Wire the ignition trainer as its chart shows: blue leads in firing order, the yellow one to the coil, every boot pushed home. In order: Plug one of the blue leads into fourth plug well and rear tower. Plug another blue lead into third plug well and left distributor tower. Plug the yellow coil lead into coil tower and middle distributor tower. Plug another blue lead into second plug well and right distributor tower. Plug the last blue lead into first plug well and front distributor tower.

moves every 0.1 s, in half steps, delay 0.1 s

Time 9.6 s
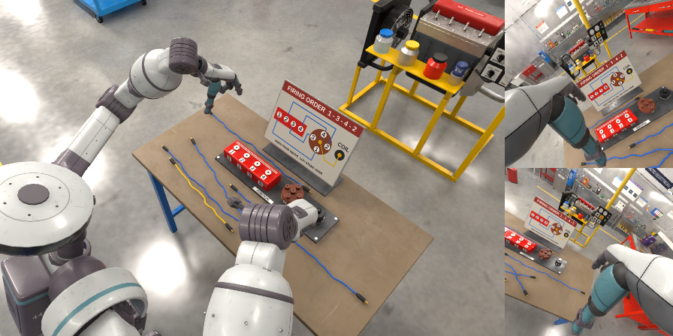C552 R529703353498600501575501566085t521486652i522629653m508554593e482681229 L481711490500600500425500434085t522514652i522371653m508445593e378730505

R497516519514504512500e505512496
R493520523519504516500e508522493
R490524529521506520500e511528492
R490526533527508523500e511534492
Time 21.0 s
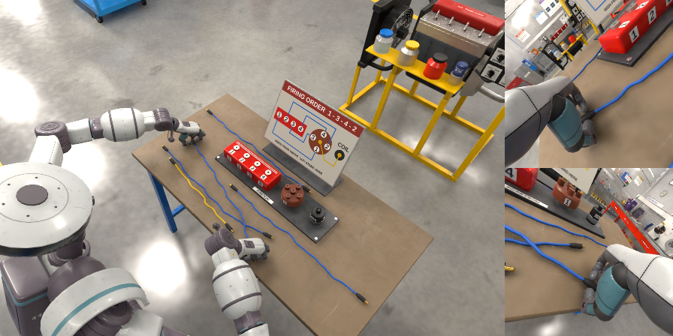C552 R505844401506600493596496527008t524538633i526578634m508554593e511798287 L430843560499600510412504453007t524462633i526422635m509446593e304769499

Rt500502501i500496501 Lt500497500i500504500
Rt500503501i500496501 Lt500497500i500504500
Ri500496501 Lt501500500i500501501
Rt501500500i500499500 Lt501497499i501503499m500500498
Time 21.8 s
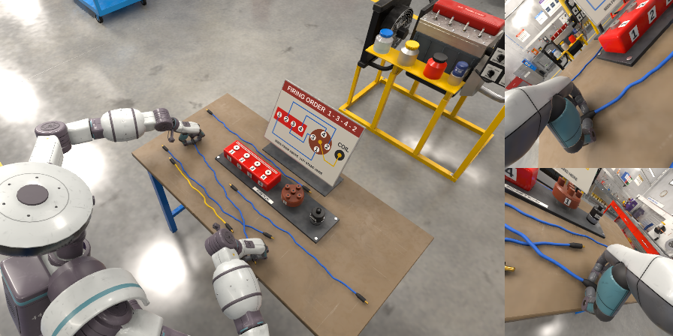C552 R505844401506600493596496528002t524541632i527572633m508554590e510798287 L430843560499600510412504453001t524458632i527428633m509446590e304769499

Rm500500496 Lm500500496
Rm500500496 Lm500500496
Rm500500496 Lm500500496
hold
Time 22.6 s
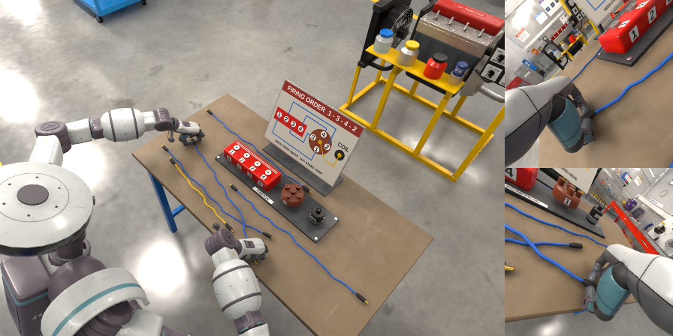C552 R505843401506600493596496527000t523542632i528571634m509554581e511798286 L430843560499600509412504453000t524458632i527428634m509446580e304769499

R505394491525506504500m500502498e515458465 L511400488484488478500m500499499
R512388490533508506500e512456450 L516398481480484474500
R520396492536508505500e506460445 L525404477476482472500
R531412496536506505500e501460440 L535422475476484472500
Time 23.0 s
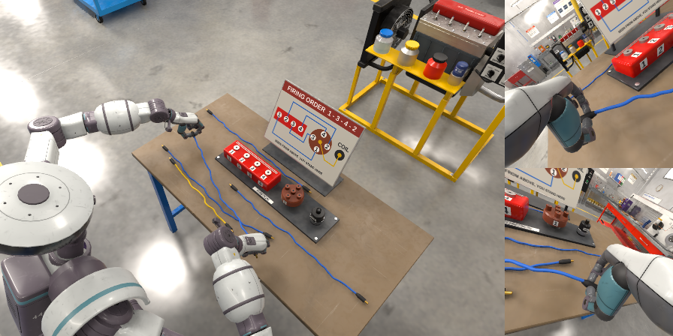C552 R506824400504600508597494524001t523542632i527571635m508556579e513791280 L433825558511599501417510445000t523457632i529428635m509444579e300762499

R541426503536506505500e499462441 L542434474477484470500
R554440509536508505500e495466444 L551448470477484470500
R562452511537508503500 L557458468477482470500
R571468516537508503500 L562472466477482470500
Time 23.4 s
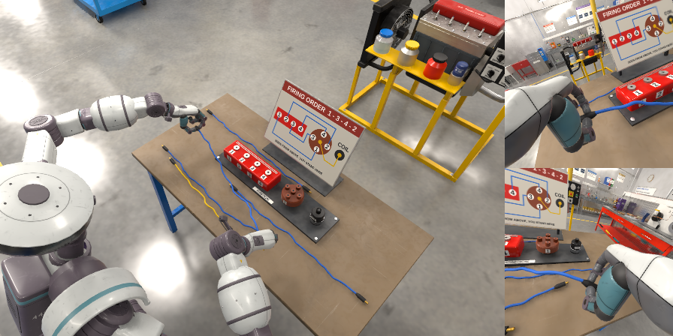C552 R514808402502595532598492517001t523542632i527571635m508556579e513783269 L442810552531594488426515434000t523457632i529428635m509444579e298761499

R575482520537508503500 L565482466477482470500
R581494526537508503500 L569494466477484470500
R584502529538506504500e483504471 L572502465477484470500
R586508535538506504500e484514483 L577508463477482470500
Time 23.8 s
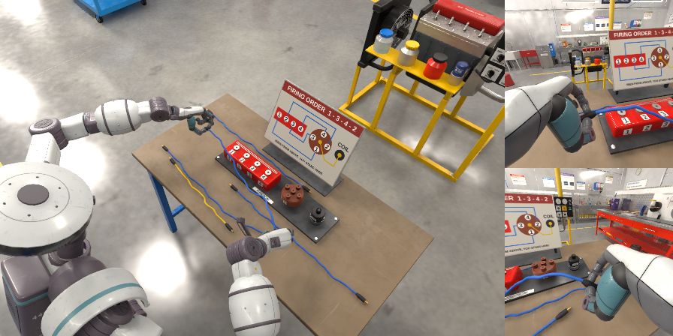C552 R529803406502584554599491509001t523542632i527571635m508556579e510781261 L455805544551583478438517423000t523457632i529428635m509444579e302766499

R587510540538508504500e487526500 L578510461477482470500
R585510545537510503500e487542516 L581508460477482470500
R582514551537508503500e485554529 L583512461479482471500
R578516558537508503500e482564540 L583512459479482471500
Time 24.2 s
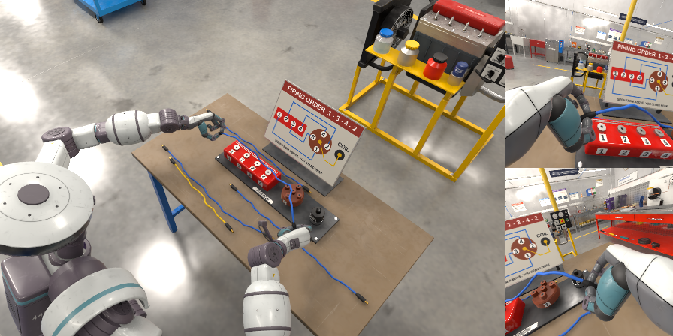C552 R546803415503569572600493503001t523542632i527571635m508556579e508785261 L471806537569567473451515414000t523457632i529428635m509444579e310778497

R575516560538508504500e478572552 L583514461480482469500
R568518564538510504500e475580562 L580514462478482469500
R563520566538510501500e470586572 L576518465477482470500
R556520571538510501500e464590585 L573514467479482471500
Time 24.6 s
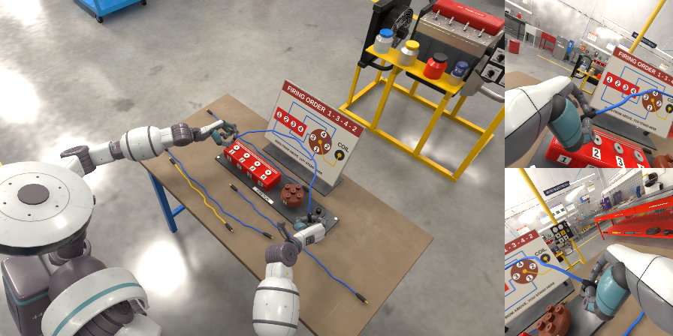C552 R561804427505549587600496496001t523542632i527571635m508556579e505797270 L488807529583548473464509407000t523457632i529428635m509444579e323799489

R550518575537510503500 L571514471481482472500t505485493i501515491
R539520587526508502500 L571518471486486479500
R530516600515506501500 L573516472491490487500
R514510613e491532623 L575510467
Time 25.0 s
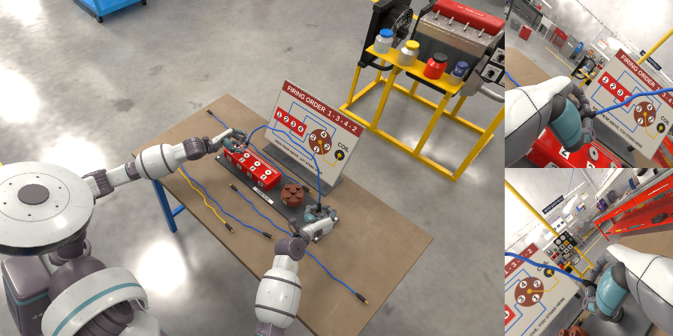C552 R571807442509529595600500491001t523542632i527571635m508556579e499813288 L503809522593529476475501403000t524457632i531429635m509444579e339820474

R497514615e492520617 L576512460
R483510595e489518593 L566506459
R474506565e484518566 L549502465
R479504532 L525502477
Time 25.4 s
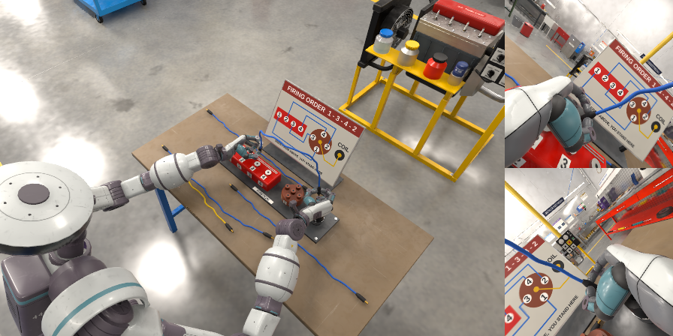C552 R573808463510526596600500490001t523542632i527571635m508556579e498817310 L518811515594526478477500403000t524457632i531429635m509444579e354826466

R488500514500500500500
hold
hold
Lt505485493i499516490
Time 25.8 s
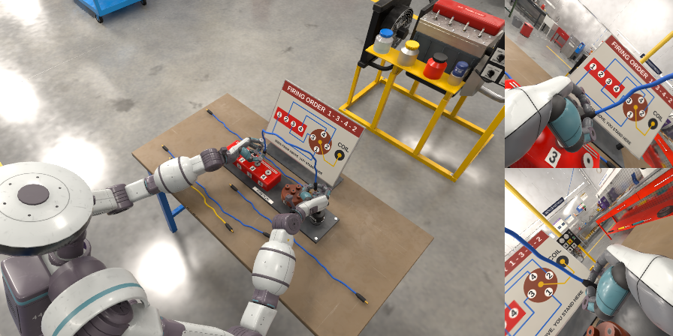C552 R570808467510526596599500490001t523542632i527571635m508556579e497819314 L521811512594526478478500403000t524457632i531429635m509444579e358828463

hold
hold
hold
hold
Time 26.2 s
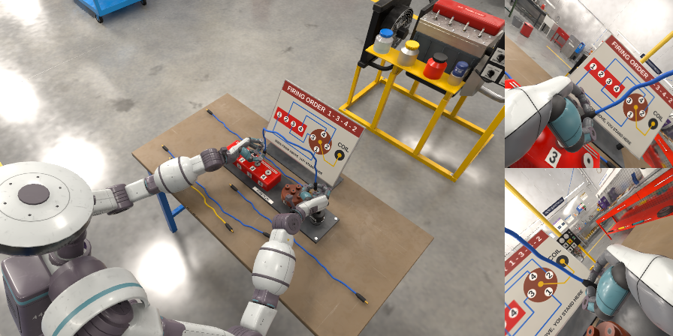C552 R570808467510526596599500490001t523542632i527571635m508556579e497819314 L521811512594526478477500403000t525457632i531429635m509444579e358828463

hold
hold
Lt506485494
hold
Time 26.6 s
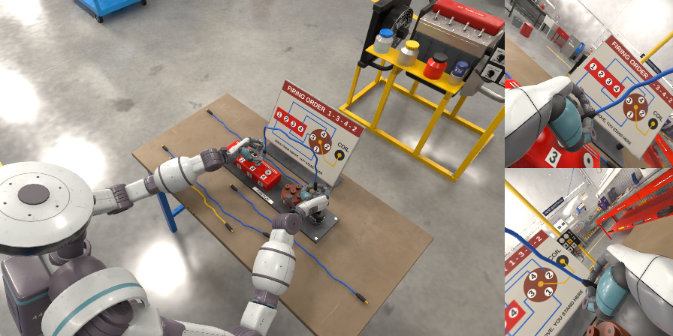C552 R570808467510526596599500490001t523542632i527571635m508556579e497819314 L521811512594526478477500403000t525457632i531429635m509444579e358828463

hold
hold
hold
hold
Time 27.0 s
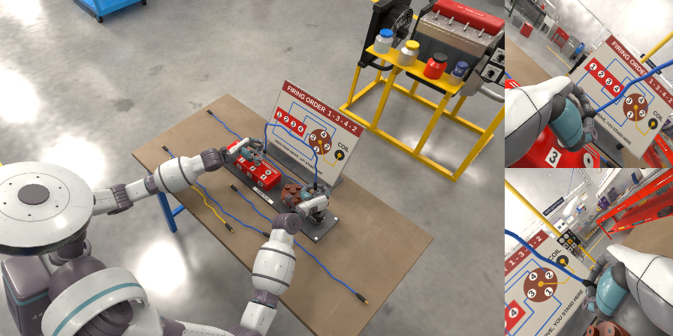C552 R570808467510526596599500490001t523542632i527571635m508556579e497819314 L521811512594526478477500403001t527458633i531429635m509444579e358828463

Rt505516493i503485491
hold
hold
hold
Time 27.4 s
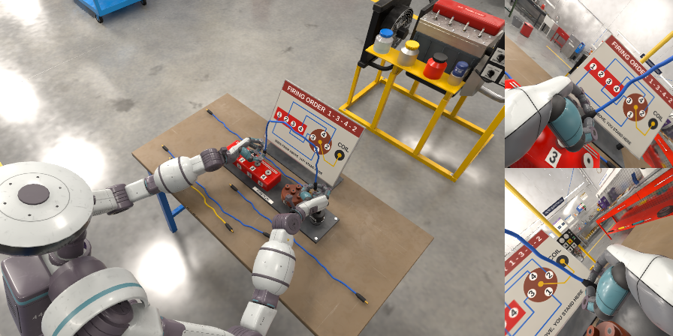C552 R570808467510526596599500490001t524542633i527571635m508556579e497819314 L521811512594526478477500403001t527458633i531429635m509444579e358828463

hold
hold
hold
hold
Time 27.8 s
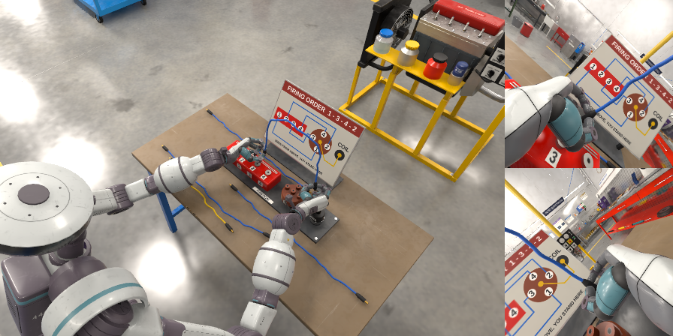C552 R570808467510526596599500490001t524542633i527571635m508556579e497819314 L521811512594526478477500403001t527458633i531429635m509444579e358828463

hold
hold
hold
hold
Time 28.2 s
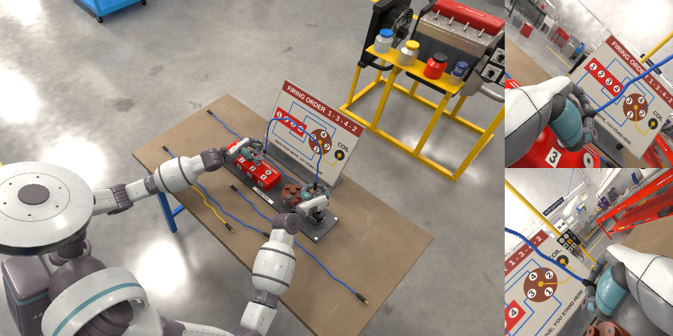C552 R570808467510526596599500490001t524542633i527571635m508556579e497819314 L521811512594526478477500403001t527458633i531429635m509444579e358828463

hold
hold
hold
hold
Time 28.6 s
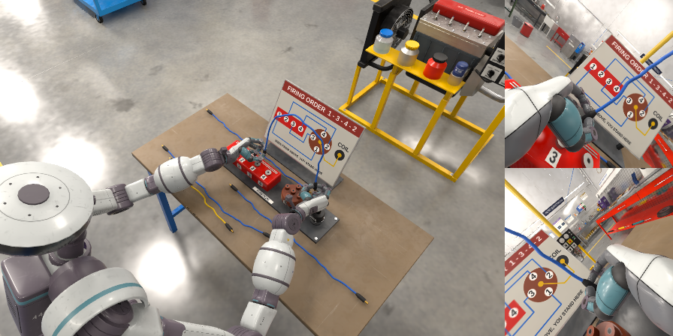C552 R570808467510526596599500490001t524542633i527571635m508556579e497819314 L521811512594526478477500403001t527458633i531429635m509444579e358828463

hold
hold
hold
hold
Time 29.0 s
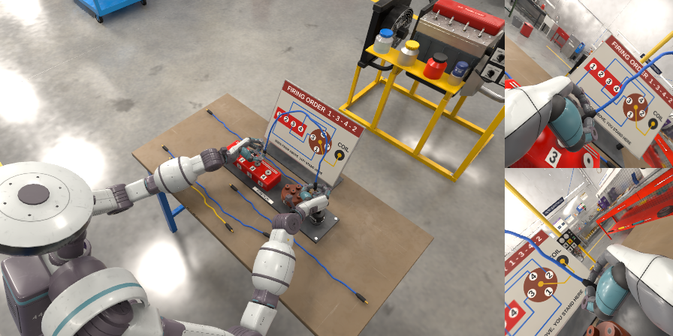C552 R570808467510526596599500490001t524542633i527571635m508556579e497819314 L521811512594526478477500403001t527458633i531429635m509444579e358828463

hold
hold
hold
hold
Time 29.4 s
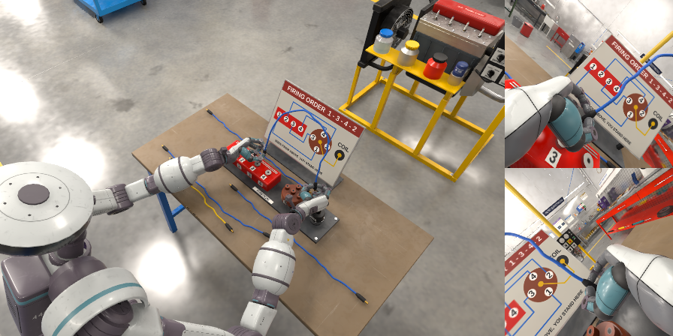C552 R570808467510526596599500490001t524542633i527571635m508556579e497819314 L521811512594526478477500403001t527458633i531429635m509444579e358828463

R474502507498500499500 L498502472500500504500
R448506514496500500500 L498506447503500508500e498514481
R430512527496500500500 L505512428503500513500e505518473
R437514535496500500500 L514514433504500513500e515516474
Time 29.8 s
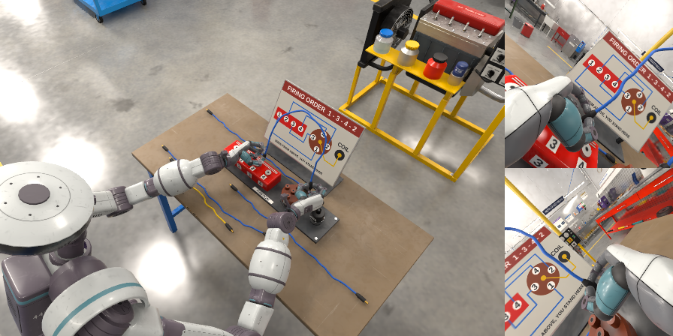C552 R564810469510528596599500490001t524542633i527571635m508556579e495820314 L521813506593530479478500403001t527458633i531429635m509444579e358830461

R450522546494500499500 L529520443502500514500e530512477
R469524547493500501500 L537524458503500513500e535506484
R485514533 L527512478503500508500t504483492
L511506492
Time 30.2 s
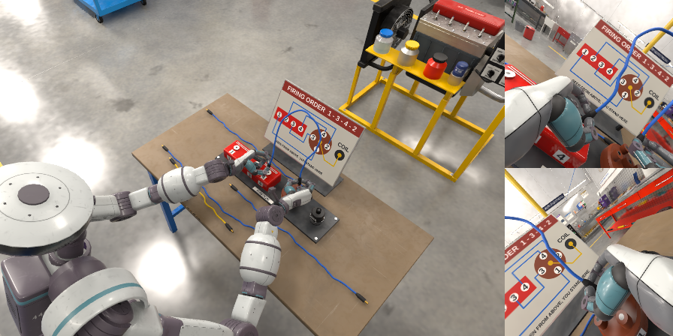C552 R555813478510531594599500490001t525542633i527571635m508556579e491824321 L526816495590538479478500403001t527458633i531429635m509444579e362832456

hold
L498498499
hold
hold
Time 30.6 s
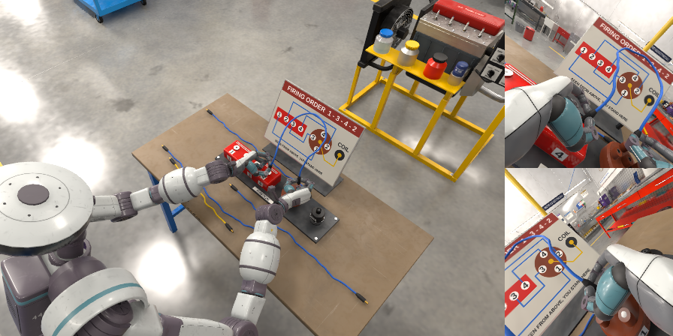C552 R555813478510531594599500490001t525542633i527571635m508556579e491824323 L526817495590539480478500403001t528458633i531429635m509444579e364832456

hold
hold
hold
Rt502516494i503484491
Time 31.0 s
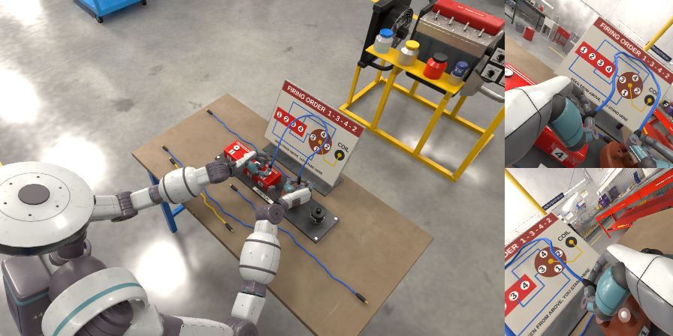C552 R555814478510532594599500490001t525542633i527571635m508556579e491824323 L526817495590539480478500403001t528458633i531429635m509444579e364832456

hold
hold
hold
hold
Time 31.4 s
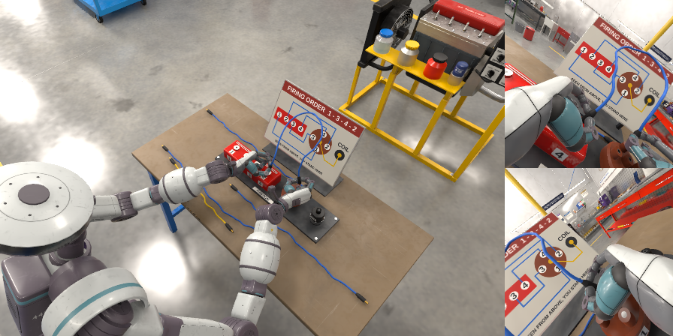C552 R555814478510532594599500490001t523542633i531571635m508556579e491824323 L526817495590539480478500403001t528458633i531429635m509444579e364832456

hold
hold
hold
Rt505516492i500484490
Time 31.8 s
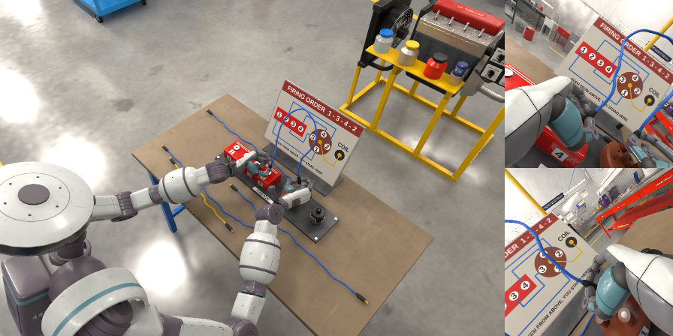C552 R555814478510531594599500490000t523542633i531571635m508556579e491824323 L526817495590539480478500403001t528458633i531429635m509444579e364832456

hold
hold
R496504500 L500504500
R491506500 L501508503
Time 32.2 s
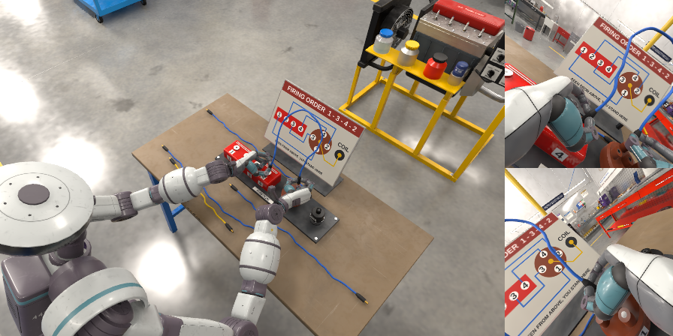C552 R555814478510531594599500490001t525542633i527571635m508556579e491824323 L526817495590539480478500403001t528458633i531429635m509444579e364832456

R491510500 L501510503499500502500
R497508501 L501506503
R502508501 L502504501
R502508501 L502506501
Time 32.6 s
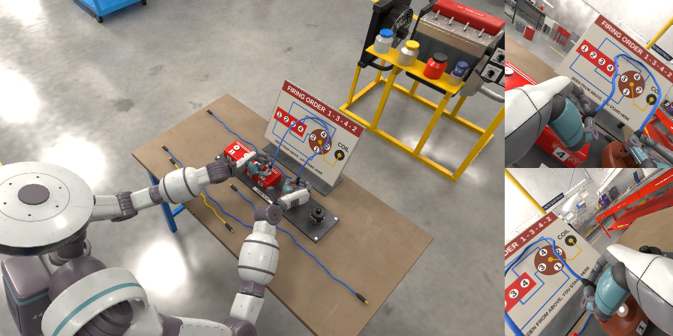C552 R554815478510531594599500490001t526542634i527571634m508556579e489825323 L527818496589540479478500403001t528458633i531429635m509444579e364832456

R497508501t501516492i503485491 L501504498
R493508501 L500504496
R496508500
R502508501 L502504501
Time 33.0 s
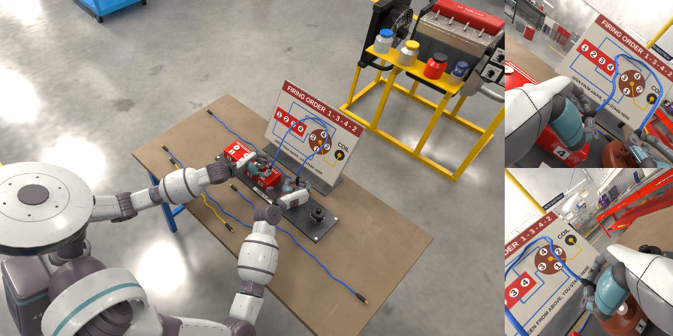C552 R553815478510531594599500490001t526542633i530571634m508556579e489825323 L527819495590540479478500403001t528458633i531429635m509444579e364832456

R507510499490500502500e520482497 L501506503501500503500
R509510496481500502500 L497506501503500508500
R512510495471500503500 L495506502503500513500
R510510494467500503500 L495508502503500515500
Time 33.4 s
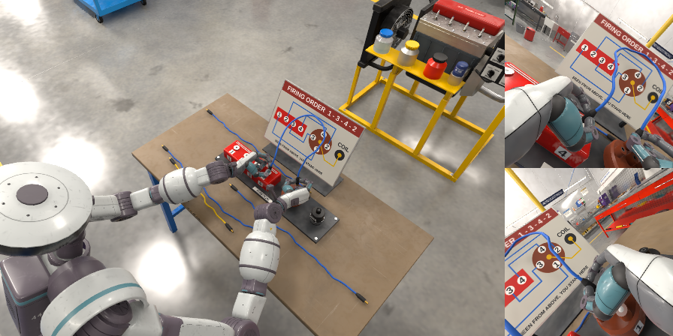C552 R553816478510538592599500490001t527541633i530571634m508556579e492822323 L526819495588542480478500403001t529458633i531429635m509444579e364832456

R512510495467500503500 L496506503502500514500
R509510496474500502500 L497506501501500512500
L497506501501500507500
R505512494493500501500
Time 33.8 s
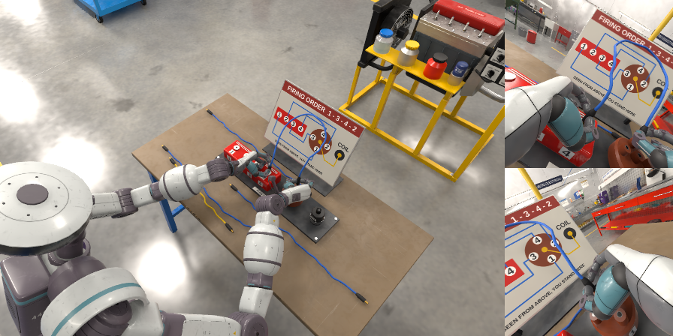C552 R554816477509555583599500490001t529541633i530571634m508556579e499815325 L525820496585549480478500403001t529458633i531429635m509444579e365829459

hold
hold
Lt501484493
hold
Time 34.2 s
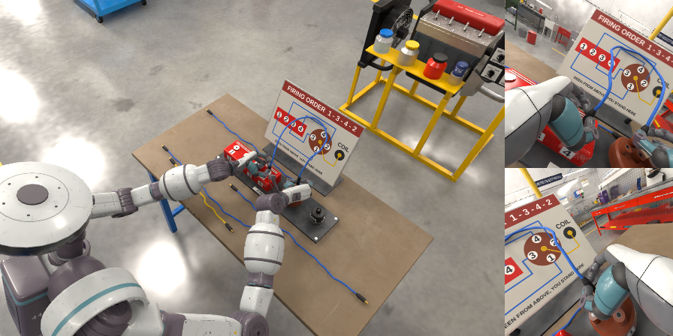C552 R554816477508556583599500490001t529541633i530571634m508556579e499815325 L525820496584550481478500403001t529458633i531429635m509444579e365829460

hold
hold
hold
hold
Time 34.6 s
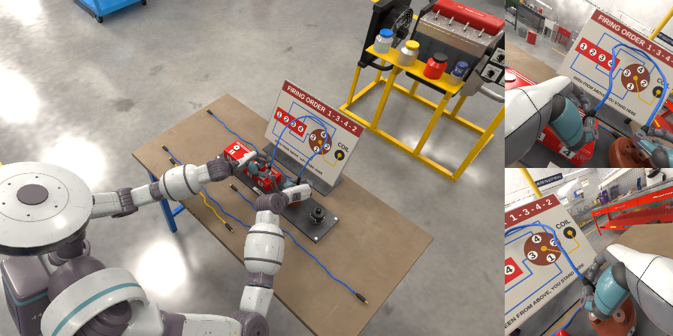C552 R554816477508556583599500490001t529541633i530571634m508556579e499815325 L525820496584550481478500403001t529458633i531429635m509444579e365829460

hold
R505510496
R505504496e507494495
R506500496500500500500
R507500495505500498500
